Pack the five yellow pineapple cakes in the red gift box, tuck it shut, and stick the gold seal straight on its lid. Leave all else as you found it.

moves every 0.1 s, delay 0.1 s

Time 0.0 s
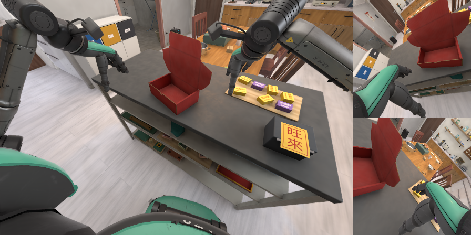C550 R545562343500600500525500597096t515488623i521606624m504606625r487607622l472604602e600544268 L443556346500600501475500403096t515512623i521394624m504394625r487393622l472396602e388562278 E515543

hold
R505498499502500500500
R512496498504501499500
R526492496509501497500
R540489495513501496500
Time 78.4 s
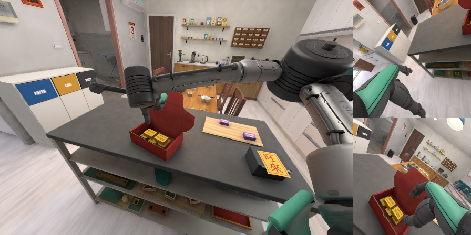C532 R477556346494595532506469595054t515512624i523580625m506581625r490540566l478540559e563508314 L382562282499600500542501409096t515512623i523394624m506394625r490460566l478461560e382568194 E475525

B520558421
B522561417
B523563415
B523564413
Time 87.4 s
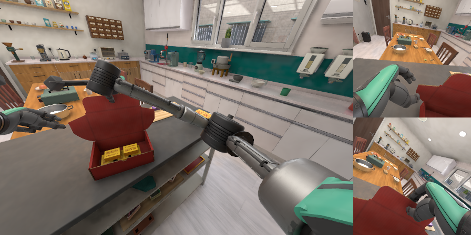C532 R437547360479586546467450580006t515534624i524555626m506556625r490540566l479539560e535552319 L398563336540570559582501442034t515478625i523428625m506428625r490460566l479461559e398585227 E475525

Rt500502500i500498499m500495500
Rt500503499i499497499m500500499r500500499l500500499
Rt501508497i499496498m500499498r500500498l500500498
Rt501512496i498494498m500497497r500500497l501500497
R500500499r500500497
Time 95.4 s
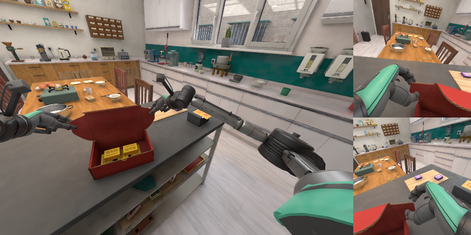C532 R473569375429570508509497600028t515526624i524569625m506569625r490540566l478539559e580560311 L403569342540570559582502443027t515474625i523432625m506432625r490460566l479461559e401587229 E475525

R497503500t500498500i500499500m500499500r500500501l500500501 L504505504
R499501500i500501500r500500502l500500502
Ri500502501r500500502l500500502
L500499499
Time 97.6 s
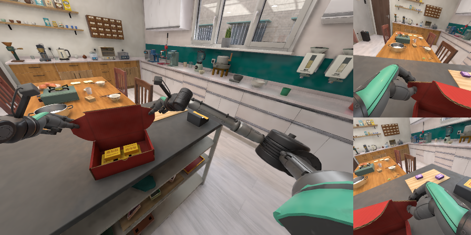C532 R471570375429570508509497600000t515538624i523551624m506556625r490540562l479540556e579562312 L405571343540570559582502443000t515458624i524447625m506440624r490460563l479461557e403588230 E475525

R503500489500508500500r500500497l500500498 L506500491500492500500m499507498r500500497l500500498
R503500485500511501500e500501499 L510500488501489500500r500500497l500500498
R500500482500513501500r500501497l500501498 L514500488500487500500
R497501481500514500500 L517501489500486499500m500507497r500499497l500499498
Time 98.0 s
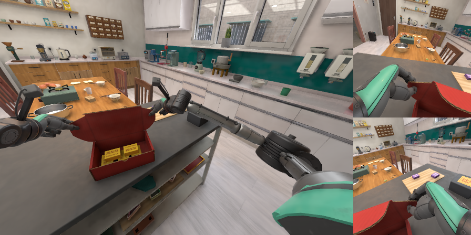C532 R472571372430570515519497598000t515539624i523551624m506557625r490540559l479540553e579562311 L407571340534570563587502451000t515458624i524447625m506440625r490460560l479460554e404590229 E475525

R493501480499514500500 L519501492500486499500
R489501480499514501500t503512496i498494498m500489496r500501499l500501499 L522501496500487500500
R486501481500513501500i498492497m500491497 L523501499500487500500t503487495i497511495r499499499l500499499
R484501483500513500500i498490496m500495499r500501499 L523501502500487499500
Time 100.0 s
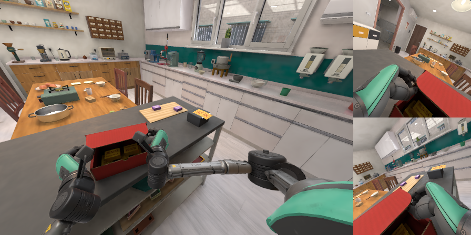C532 R472585348433542562560481578000t518540624i524558626m506552623r490543556l478542551e572577307 L425585325496542591598519495001t516459624i526441627m506446623r490457556l478458551e413602212 E475525

hold
hold
Rt499508497i499494498m500499499 Lt499485494i495516494m500500499
Rt499500500i500499500m500499500
Rt500499500i500501500m500501500
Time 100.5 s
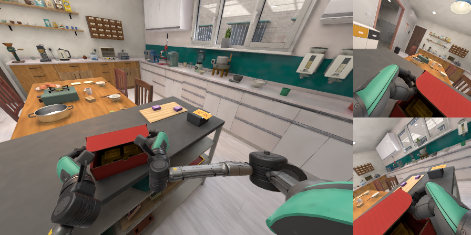C532 R472586348433541562560481578000t518540624i525558626m506552623r490543556l478542551e573578307 L425586325496541591598519496001t516459624i525441627m506446623r490457556l478458551e413602211 E475525

Rt500499500i500502500m500502500
Rt500498499m500504500
Rt500497500i499502500
Rt498491500i500507499m500510501r500498503l500499503
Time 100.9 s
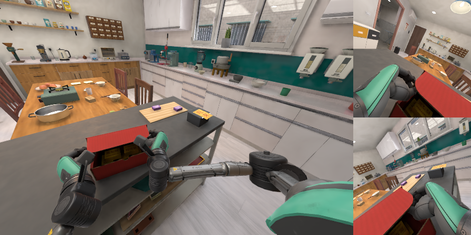C532 R472586348432542561559481579005t518538624i525561626m506553623r490543556l478542551e573578307 L426586325496541591598519495001t515460624i524441626m506446622r490457556l478458551e413602211 E475525

R498502501500500499500t498486501i500513499m500516502r500497504 Lt501485495m500501500
R498502501t498482501i500519498m500520502r500498506l501498506
Rt498482500i499523498m500519501r500500504
Ri499511500r500500503l500500503 Li497517494
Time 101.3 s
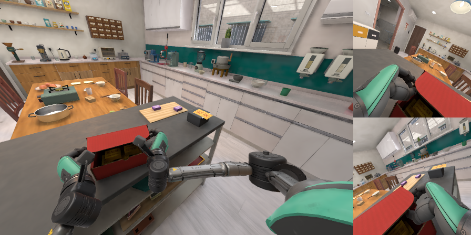C532 R471587347433542561559481579033t516524625i525574625m506569625r490540560l478540554e572578307 L426586325497541591598519495001t515460625i524442626m506446622r490457556l478458551e413602211 E475525

Ri499502501r500500502l500500502
Ri500496501m501502500r500500502l500500502
Rr500500502
Ri500498500m500501500r500500502
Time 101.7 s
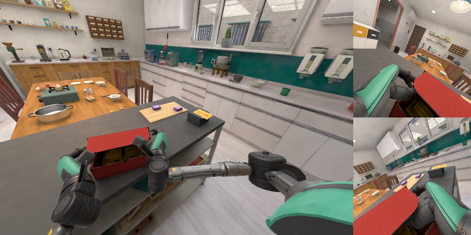C532 R471587347433542561559481579056t515512624i524584625m506581625r490540564l478540558e572578307 L426587325497541591598519495001t516460625i525443626m506447622r490457556l478458551e413602211 E475525

R501500500
hold
R501500499e501497502
R504497496
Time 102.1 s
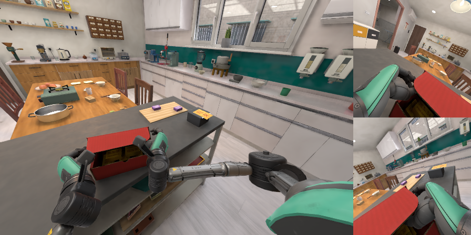C532 R471587347433543560559481579056t515512624i524582625m506582625r490540566l478540559e573578306 L426587325497541591598519495001t516460625i525443626m506447622r490457556l478458551e413602211 E475525

R511493491
R518489488499499499500
R523489490499497497500
R525490498498494493500
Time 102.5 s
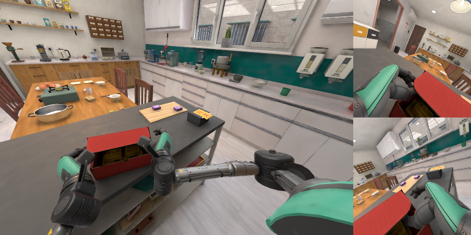C532 R477584343433544560558481579056t515512624i524582625m506582625r490540566l478540559e576576306 L426586325497541591598519495001t516460625i525443626m506447622r490457556l478458551e413602211 E475525

R528491508496491489500
R528490514495489486500e542460492
R525489515494488485500 Lt501485494
R516484513494488485500
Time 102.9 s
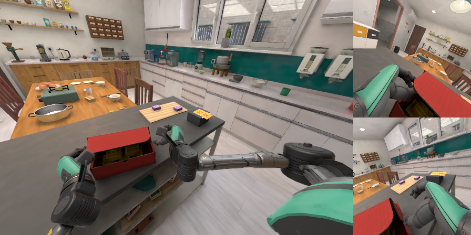C532 R487581346434557548543477587056t515512624i524582625m506582625r490540566l478540559e591564303 L426586325497541591598519494001t516460625i525443626m506447622r490457556l478458551e413602211 E475525

R504478510494488485500
R495473507494487485500
R491471506494487485500
R490470505494487484500
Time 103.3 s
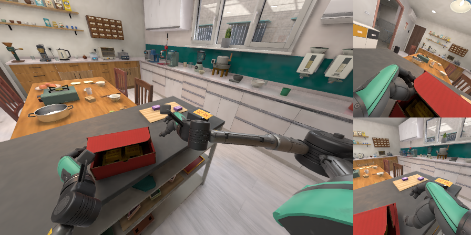C532 R489572349440574532522477595056t515512624i524582625m506582625r490540566l478540559e597553302 L426586325497541591598519494001t516460625i525443626m506447622r490457556l478458551e413602211 E475525

R489471504494488484500
R486475502494488485500
R481481499494487485500e471489520
R475489496494487485500e466490521
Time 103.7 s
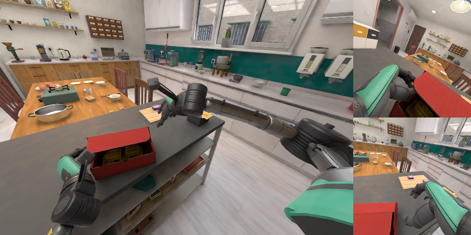C532 R485562350454587516501482598056t515512624i524582625m506582625r490540566l478540559e591549309 L426586325497541591598519494001t516460625i525443626m506447622r490457556l478458551e413602211 E475525

R469496493494487484500e460492521
R466501491495487485500
R464504490495487485500
R464505490495488485500
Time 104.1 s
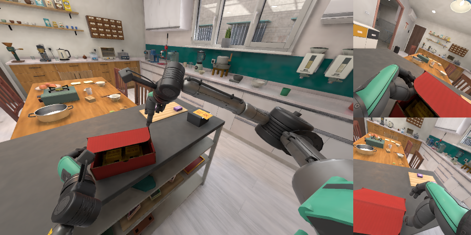C532 R473561346472596502480492598056t515512624i524582625m506582625r490540566l478540559e575546317 L426587325497541591598519494001t516460625i525443626m506447622r490457556l478458551e413602211 E475525

R464505489494488485500
R465506489495488485500
R467509488495488486500 Lt502485495
R472510490496490489500
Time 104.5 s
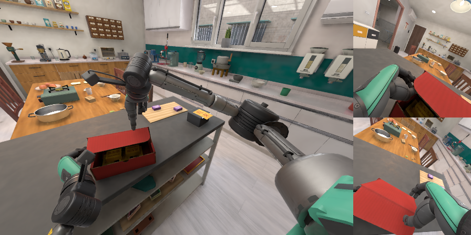C532 R459563341495600492463506593056t515512624i524582625m506582625r490540566l478540559e555543321 L426587325497541591598519495001t516460625i525443626m506447622r490457556l478458551e413602211 E475525

R481509492497493492500e475494499 Lt502485494i495517493
R489505496499496495500
R496502498
hold
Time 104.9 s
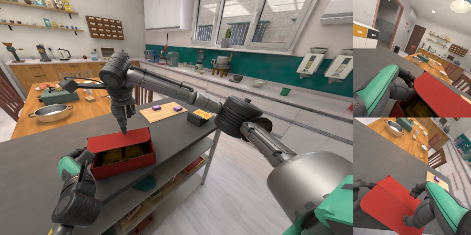C532 R452566338507599488455514589056t515512624i524582625m506582625r490540566l478540559e543540321 L426587325497541591598519494001t517460624i524443626m506447622r490457556l478458551e413602211 E475525

hold
hold
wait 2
R500501501
hold
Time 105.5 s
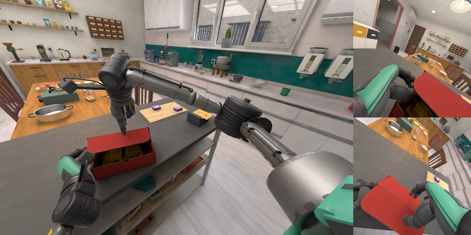C532 R452566338506599488456513589056t515512624i524582625m506582625r490540566l478540559e543540321 L426587325497541591598519494001t517461624i524443626m506447622r490457556l478458551e413602211 E475525

hold
hold
R501502499500501500500 Lt501492498i498508497
R502505497500502500500 Lt501500500i500501500
R504511495501504501500 Lt500501500i500499500m500499500
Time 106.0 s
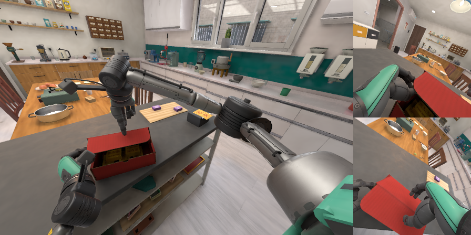C532 R453567338506599488456513589056t515512624i524582625m506582625r490540566l478540559e543541321 L426587325497541591598519494001t517461625i524443626m506447622r490457556l478458551e413602211 E475525

R506514494502505501500 Lt500501500i500499500m500498500
R506512494502505501500 Lt499502499i499498499m500497500
R504507496 Lt499503499i499498499m500496500
R502504498501502500500 Lt499508500i500493499m500491502r500501504l501502502
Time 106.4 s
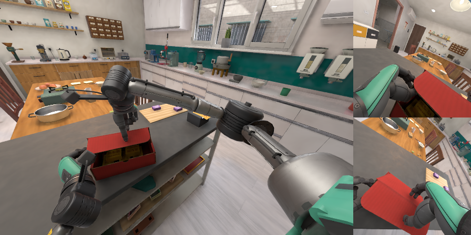C532 R455572336504599490462511592055t515512624i524582625m506582625r490540566l478540559e545543321 L426588325498542591598519494005t517463624i524440626m506444622r490457556l478458551e413602211 E475525

L500500500i499493499l501502503
Rt500498500 L502498496t499505500i500497500m500495502r500502507l501502506
L504496490
Rt500498501 L506493481r500500504l500501503
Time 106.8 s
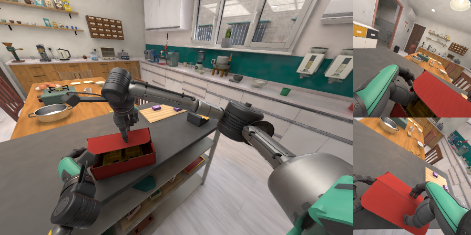C532 R455573336504599491463510592055t515513624i524582625m506582625r490540566l478540559e546544321 L427587324498543590598519493019t516470624i524434625m506436625r490459561l479461556e413602210 E475525

Rt499498501 L504492475499502501500r500500502l500500502
Rt499498501 L492492476497507502500r500500502l500500502e475486473
L477495480495513503500e459471464
L466496487494517503500r500500502e451457460
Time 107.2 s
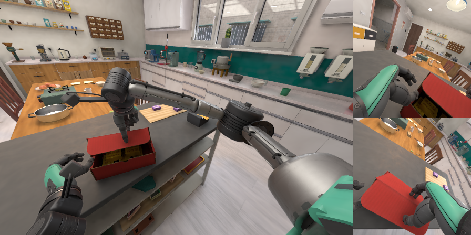C532 R455573336504599491463510592056t515511625i524582625m506582625r490540566l478540559e545544321 L426584315503545589597521487019t515470624i524435626m506436625r490459565l479461559e409600203 E475525

L464497494493519504500l500500501e453447463
R500500500501500501500t500499499 L466496508493519504500e461448478
R500501500502500501500 L468496521493519504500e470457495
R501502500503500501500 L469497532493519504500e478468511
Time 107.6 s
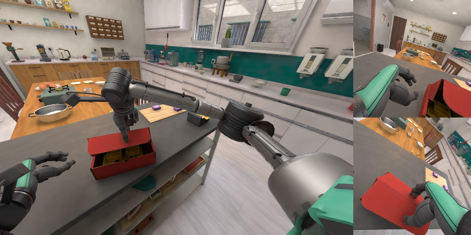C532 R455572336504600491463510592057t514511625i524582625m506582625r490540566l478540559e546544321 L414584314520553582590523463019t515470624i524435625m506436625r490459566l478461560e391581190 E475525

R500503500504500501500 L470498538493519504500e483475521
R500502500504500502500 L473498543493519504500
R500503499504500502500t501500500 L478499545493519504500
R501503500504500502500 L486502549493519504500
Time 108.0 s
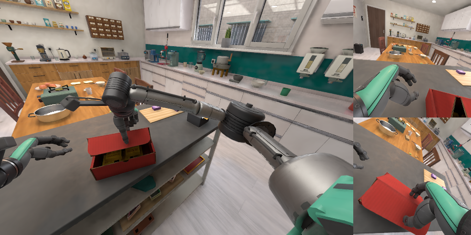C532 R455573336501600497463504593057t514510624i524582625m506582625r490540566l478540559e547544321 L402583330539563567573522436019t515470624i524435626m506436625r490459566l478461560e383570197 E475525

R500503500504500502500 L494505552493519504500
R500503500504500502500 L502508554493519505500
R500504500504500501500t501500500 L509510553493519505500
R500504500504500501500 L519512547494518505500
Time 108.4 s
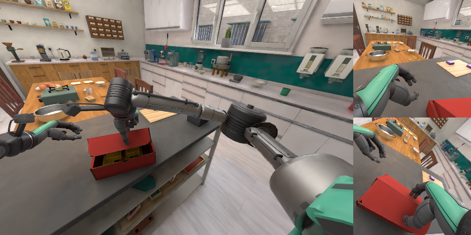C532 R455574336499600502463498593057t515511624i524582625m506582625r490540566l478540559e548545321 L400585350551571549553519417019t515470624i524435626m506436625r490459566l478461560e383566218 E475525

R500503500504500501500 L527514540494517504500
R500503500503500502500t501501501 L536516531494515504500
R500503500503500501500 L543516524495513504500
R500503500502500501500 L545517520496512504500
